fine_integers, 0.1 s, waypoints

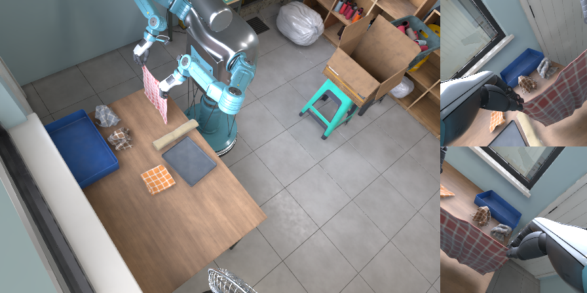R 421 -129 279, 4 9 -100, 100 -4 3, 0, tips 13 43 125, 17 51 125, 3 49 125. L 431 93 274, 3 -8 -100, -100 4 -4, 0, tips 17 -42 126, 26 -47 125, 5 -47 125. Base. Camera 932 908 1505, -39 -31 -87, -78 61 13
42087,-12857,27855,-22383,-21497,-1341,0,1263,4256,12502,1709,5149,12540,324,4942,12520,43059,9266,27375,21478,-22468,1277,0,1655,-4162,12589,2611,-4709,12457,466,-4683,12533,0,0,0

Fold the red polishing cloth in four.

43593,-12931,27823,-22382,-21494,-1332,0,1751,6564,11560,1915,3658,11903,431,4338,12181,44556,9166,27380,21493,-22473,1291,20,1728,-6665,11605,1977,-3556,11964,509,-4004,12150,52,32,1
